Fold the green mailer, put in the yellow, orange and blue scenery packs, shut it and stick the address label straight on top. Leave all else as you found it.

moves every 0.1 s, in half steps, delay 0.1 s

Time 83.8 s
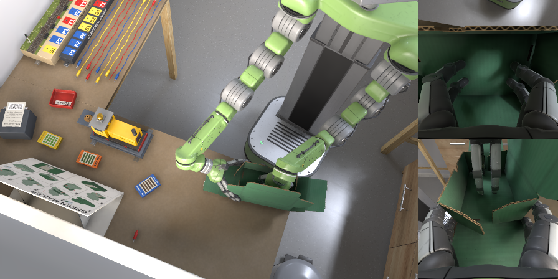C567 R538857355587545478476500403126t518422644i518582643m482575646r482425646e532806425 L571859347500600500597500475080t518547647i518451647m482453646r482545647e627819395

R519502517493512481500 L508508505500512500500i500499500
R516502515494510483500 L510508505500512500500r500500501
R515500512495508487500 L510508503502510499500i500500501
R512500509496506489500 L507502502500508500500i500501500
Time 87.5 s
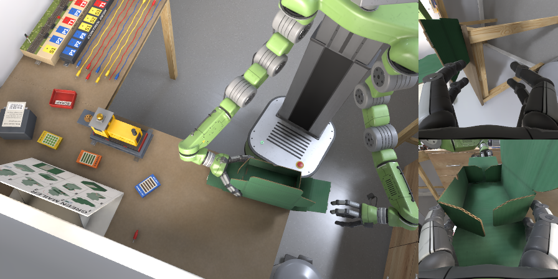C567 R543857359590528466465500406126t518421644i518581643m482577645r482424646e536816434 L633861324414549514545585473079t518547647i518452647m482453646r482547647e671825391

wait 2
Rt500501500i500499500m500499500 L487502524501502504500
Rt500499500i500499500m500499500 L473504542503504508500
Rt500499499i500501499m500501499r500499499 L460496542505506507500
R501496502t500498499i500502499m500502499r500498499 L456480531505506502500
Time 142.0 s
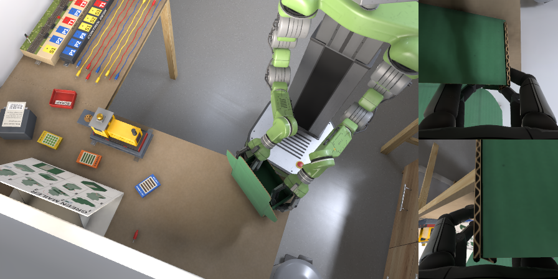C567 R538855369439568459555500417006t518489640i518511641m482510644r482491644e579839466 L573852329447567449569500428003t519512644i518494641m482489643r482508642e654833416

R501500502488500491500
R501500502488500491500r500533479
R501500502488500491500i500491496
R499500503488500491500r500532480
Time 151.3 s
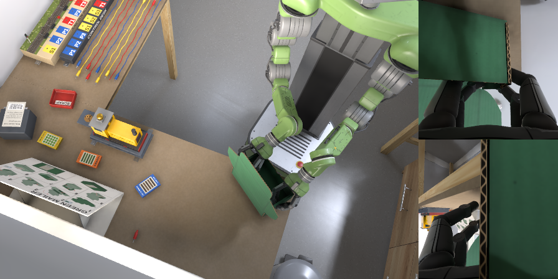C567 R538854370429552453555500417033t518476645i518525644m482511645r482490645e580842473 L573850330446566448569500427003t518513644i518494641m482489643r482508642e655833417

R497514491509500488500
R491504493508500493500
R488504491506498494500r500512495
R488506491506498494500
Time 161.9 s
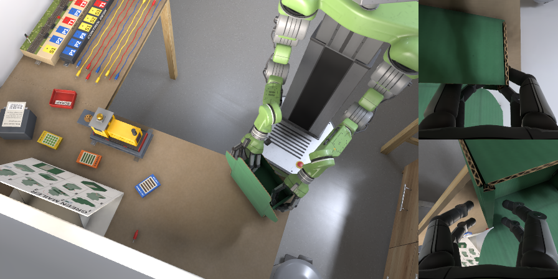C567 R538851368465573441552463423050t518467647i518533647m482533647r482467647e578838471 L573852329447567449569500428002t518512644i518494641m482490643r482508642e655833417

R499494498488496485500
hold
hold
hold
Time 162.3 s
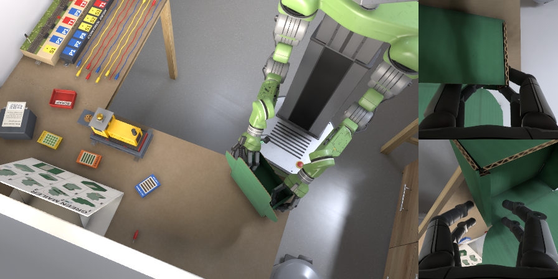C567 R538849367473572436549453427050t518467647i518533647m482533647r482467647e578838473 L573852329447567449569500428002t518512644i518494641m482490643r482508642e655833417

hold
R506484506520490501500t500497500i500503500m500503500r500497500
R514466510541482502500t500494500i500507500m500506500r500494500
R522452507551480501500t500494500i500506500m500506500
R525452499554484497500r500496500
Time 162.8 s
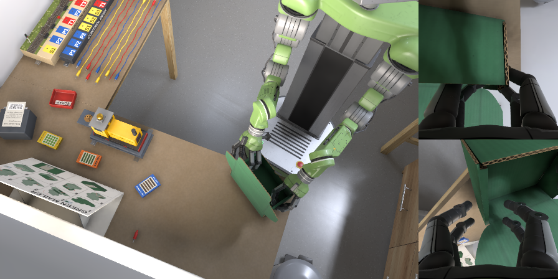C567 R540847369476579444554463425056t518464647i518536647m482536647r482464647e576835467 L573852329447567449569500428002t518512644i518494641m482490643r482508642e655833416

R534456481552490492500
R543464461551496488500
R548492444542500487500
R547522441532502488500e500446413
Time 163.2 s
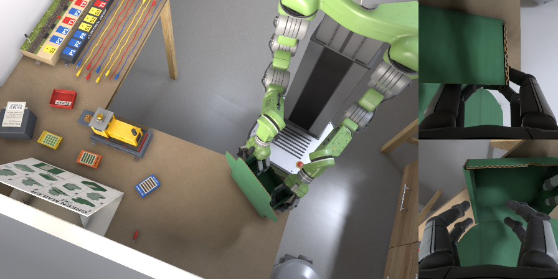C567 R547839366484595474559489420063t518460647i518539647m482539647r482461647e572818447 L573852329447567449570500428002t518512644i518494641m482490643r482508642e655833417

R529560458525500487500e496484442
R512582479520500484500e490508465
R502588493515500484500e486522479 Le499502498
R499580498512500485500
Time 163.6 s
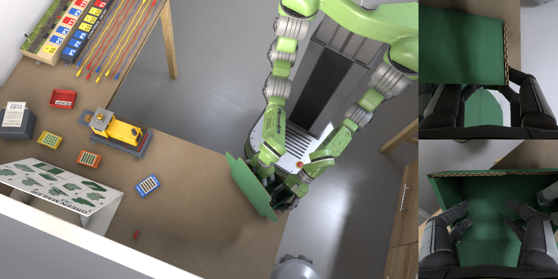C567 R553851358494600496558500419063t518460647i518539647m482539647r482461647e571811433 L573852329447567449569500428002t518512644i518494641m482490643r482508642e654833417

R499562498
R500546500502500495500
R500524500
hold
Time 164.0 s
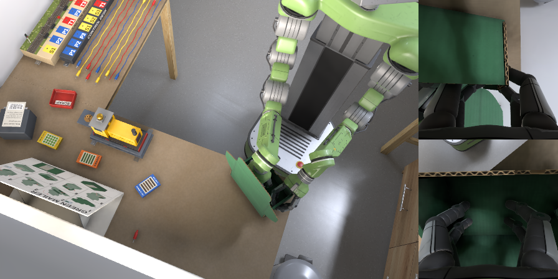C567 R554860357500600499558500419062t518460647i518538646m482539646r482460646e569814431 L573852329447567449569500428003t518512644i518494641m482490643r482508642e655833416

Rr500501501
Ri500502501m500502500
R499524504t500501500 Lt500480489i500522487m500526486r500477486
Rm500502501 L500506500t500486493i500515493m500518492r500484492
Ri500503501r500502501 L503502501t500490495i500510496m500513495r500489495
L500502500t500492496i500506497m500509497r500493497
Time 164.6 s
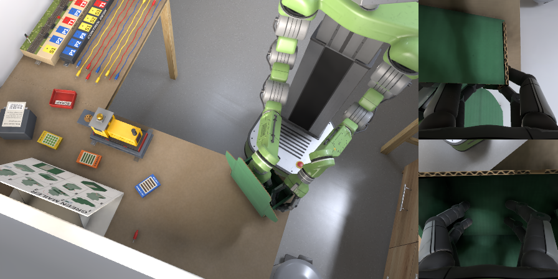C567 R554860357500600499558500419062t518460646i518539646m482539646r482460646e569814430 L573852329447567449569500428003t518513644i518493642m482489644r482509643e654833416

Lt500494497i500504498m500506498r500496498
Rm500503501r500502502 L497504497501502497500t500495498i500502499m500504499r500497499
L494506494501504497500t500496499i500501500m500503500r500498500
Ri500503502 L490508491502506499500t500497499i500500501m500502500r500499500
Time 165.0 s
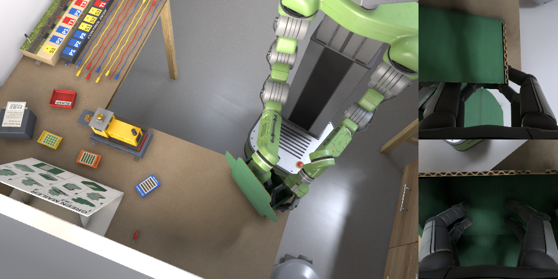C567 R553860357499600499558499419062t518460646i518539646m482539647r482460646e569814431 L573852329447568449569500428005t519513644i518492642m482489644r482510643e654833416

R501524502 L485510488500508500500m500501500
Ri500503501 L484510486500508500500t500498499r500499500
Ri500504501m500502500 L485510488500508500500t500499500m500501500r499500500
L487508488500506500500
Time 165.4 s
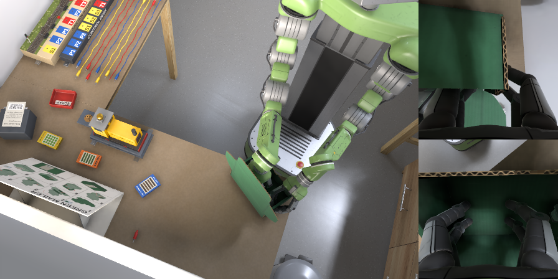C567 R553859357499600499558500419062t518461646i518538647m482540647r482460647e569814431 L571853328444568452565500424006t519513644i518491644m482488645r482511644e653833414

Ri500505501 L487508488500506500500i500501499
Rm500501500 L487506488500508500500t500497500i500504499m500503500r500497500
L488506490500508500500
Ri500505501r500502501 L488508490500508500500
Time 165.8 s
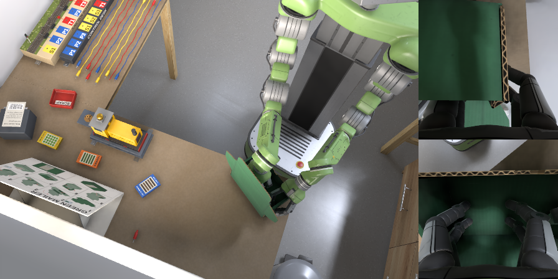C567 R553859357499600499558500419062t518461646i518539647m482541647r482460647e569814431 L569854326442568455561500421006t519513644i518490644m482488645r482511644e651833412

L488508490500506500500
Ri500506501m500500499 L490506491r500496499
L494504494500502500500
Rm500499500
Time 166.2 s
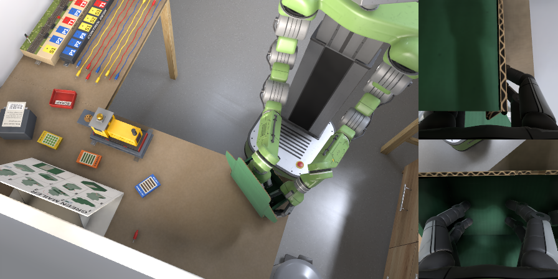C567 R553859357499600499558500418063t518461646i518539647m482541646r482460647e569814430 L567855325440568457558500419006t519512645i518490644m482489645r482511645e650832410

Lt500499499m500501499
L497504497t500498499i500507498m500503499r500494498
L499510498498500505500t500493497i500513494m500510496r500488495
L499516498493500509500t500491496i500516492m500513494r500485493
L502520499490500514500i500515493
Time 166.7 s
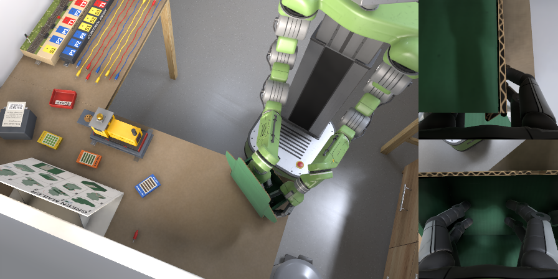C567 R553859357499600499558500418063t518461646i518539647m482540647r482461647e569814430 L567855325439567457558500418005t519512644i518491644m482490645r482511644e651833410

L504522501487500517500m500512495
Rr500501501 L505526502487500517500i500513495
L505530502486500520500t500493497i500512495m500514493r500487494
Rt500499500r500500501 L505532502484502525500
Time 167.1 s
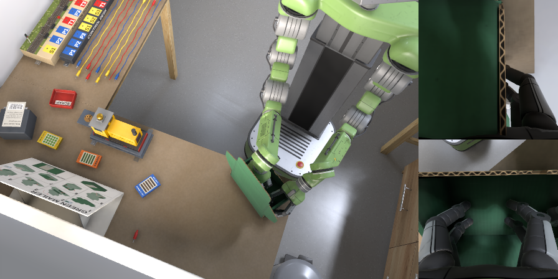C567 R553859357499600499558499418063t518461647i518540647m482540647r482461646e569814430 L567855325434559453558500418004t519511644i518491643m482490645r482511645e654835414

L505534502484502525500
L503536503485502523500
hold
hold
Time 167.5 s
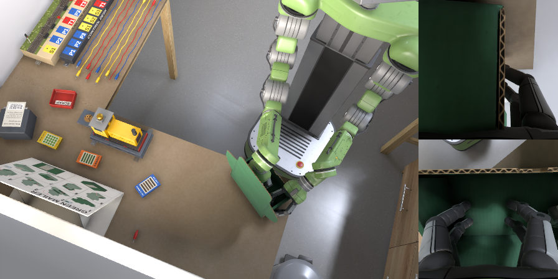C567 R553859357499600499558499418063t518461647i518540647m482540647r482461646e569814430 L568854325431552450559501419005t519510644i518490644m482488646r482509644e656837416

Ri500504501r500499502 L499544503
Rt500498500m500499500 L499542503491504510500
L497534503498504501500
Ri500503500 L496522501505506490500
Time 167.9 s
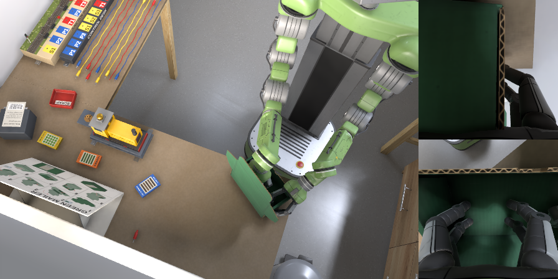C567 R553859357499600498558500418063t518461647i518540647m482540647r482461646e569814430 L568853325431551449559501420005t519510644i518489644m482488646r482509644e656837417

Rr500498501 L496510501506506487500
L498504501507502489500m500514494
Rt500501500i500504501 L498504501508500487500t500493497m500513494
Rm500501500 L497502499510500486500m500513495
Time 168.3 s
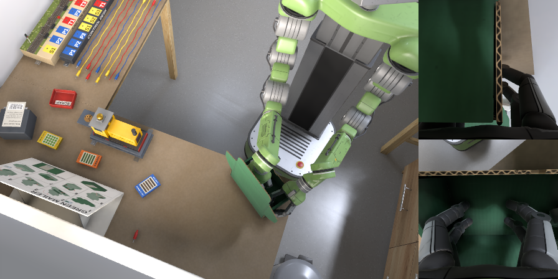C567 R553860357499600499558500419064t518459647i518539646m482539646r482460646e569814430 L568854325436563455558500418005t519511644i518490644m482490644r482510643e653835412

Lm500512495
L498504501502500495500
hold
hold
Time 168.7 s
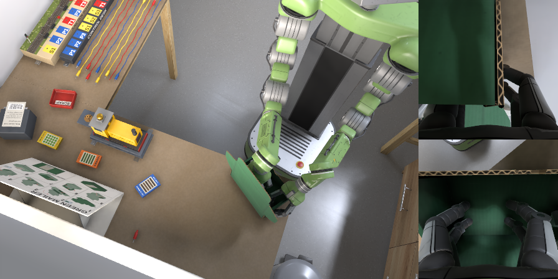C567 R553860357499600499558500419063t518460647i518539646m482539646r482460646e569814430 L568854325440567457558500418005t519511644i518490644m482490644r482510643e651833410

R501494504501502502500t500498500i500507501m500504500r500497501 Lt500489495i500517491m500516493r500484493
R503462503496502506500i500508501r500496501 Lt500481489i500528483m500527485r500473485
R505422507487502511500m500502500r500497500 L500504500t500479488i500531481m500529483r500471483
R502398518484500514500i500499500r500500499 Li500531481m500530483r500471483
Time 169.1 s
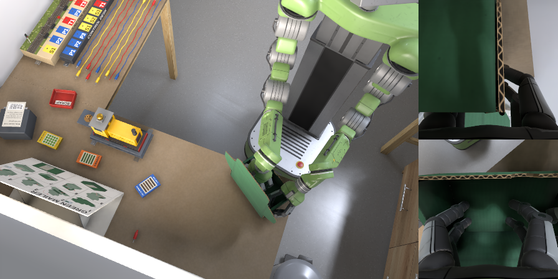C567 R554855357496600497557500418071t518459647i518546647m482542646r482457647e570813431 L567854325440567457558500418003t519510644i518491644m482490644r482510643e651833410

R495400538484502514500i500496499
R479416554486502514500 L501504502m500529483
R461450574492504507500
R445478588496508501500i500499500 L501504502501502497500
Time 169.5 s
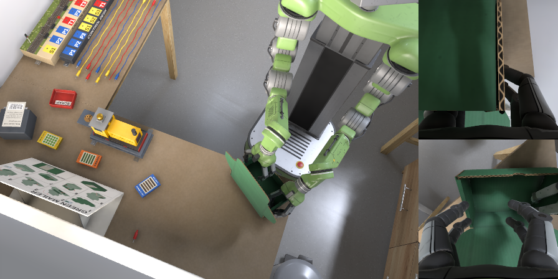C567 R551836365487598486556496418068t518458647i518543646m482542646r482458646e572809440 L567854325440567457558500418003t519510644i518491644m482490644r482509643e651833410

R434496594500510500500
R429498592502510499500
R419496582502514499500
R411494570500520500500 L501502502501498497500
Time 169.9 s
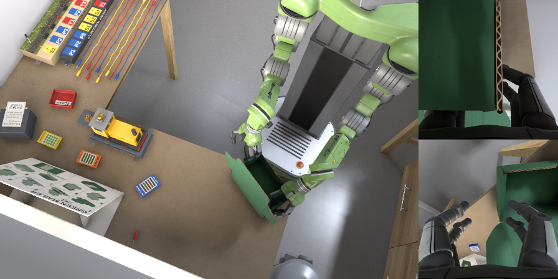C567 R540835381486598486552495415068t518458647i518542646m482542646r482458646e571810453 L567854325439567458557500418003t519510644i518491644m482490644r482510643e651832410

R403496561500524500500 L494504506501492497500
R399496556500526500500 L486504509501486497500
R400496557499526503500 L479504514502480499500t500479487i500531480m500528484
R403496562499526503500 L472504516502474499500
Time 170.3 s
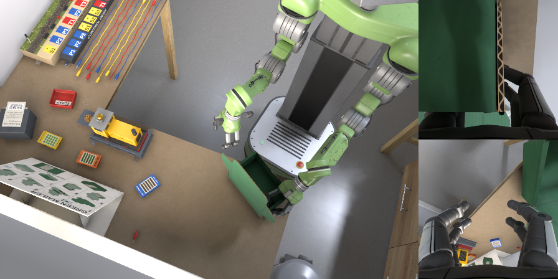C567 R518833395485598487536493407068t518458647i518542646m482542646r482458646e566811457 L566854326442568454562500422003t519510644i518491644m482490644r482510643e650832411

R407496567499526503500 L467504520501470497500
R412496570499526503500 L462504524501466497500
R416500575499526503500 L456506531501462497500
R420500580499526503500 L449506535500458500500
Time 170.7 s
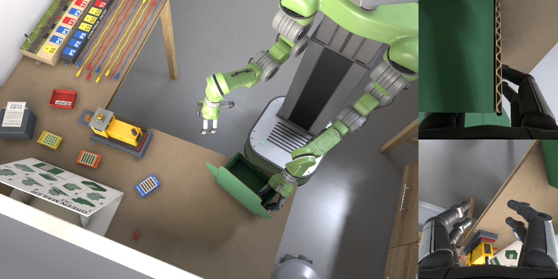C567 R499833409482598489518492402068t518458647i518542646m482542646r482458646e560811460 L559854329454568443578500437003t519510643i518491644m482490644r482510643e646832412

R426500584499526503500 L444506539500456500500
R430500589499526503500 L438504541502454499500
R435500591499526503500 L437504544502454499500
R440502594501524502500 L437504544502456499500
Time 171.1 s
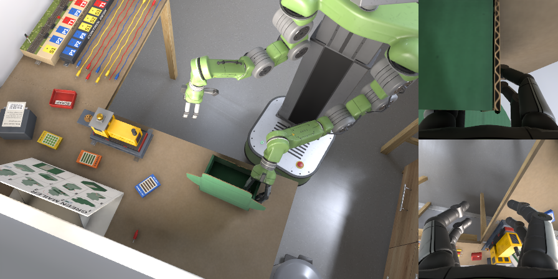C567 R483833426479597491500491400068t518458647i518542646m482542646r482458646e555811464 L548854336473568431593501464003t519510643i518491644m482490644r482509643e635829412

R446502598501524502500 L439504543502460499500
R451502600499524503500 L444504539502464499500
R456504603499526504500 L450502533502468499500
R463504605501526504500 L457502528504472499500
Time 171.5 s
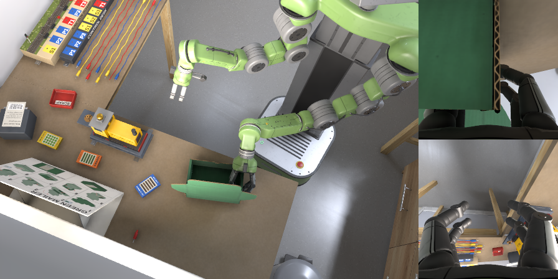C567 R472834447477597494483490402068t518458647i518542646m482542646r482458646e550811470 L536854344493567426600500491003t519510644i518491644m482490644r482509643e616821412

R468504607501524502500 L463502526504476499500t500479487m499528485r499472484
R473504609501524502500 L468502522503480501500
R477506608499524503500 L480502516
R482504602499522504500
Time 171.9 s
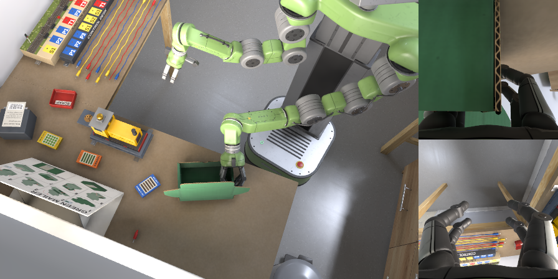C567 R465835469475597498466489406068t518458647i518542646m482542646r482458646e548812476 L529854349505567426600500507003t519510643i518491644m482490644r482510643e602811412

R492502567501514502500
R498498524
Li499532479m499527485r499472484
L503504501502500499500
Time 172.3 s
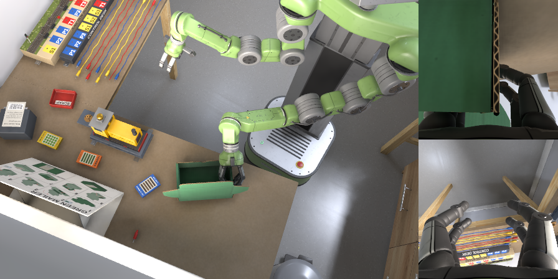C567 R463836481474597499459488410068t518458647i518542646m482542646r482458646e546813480 L529854349505567426600501508003t519510643i518491644m482490644r482509643e601810412

hold
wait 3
R504498501
hold
hold
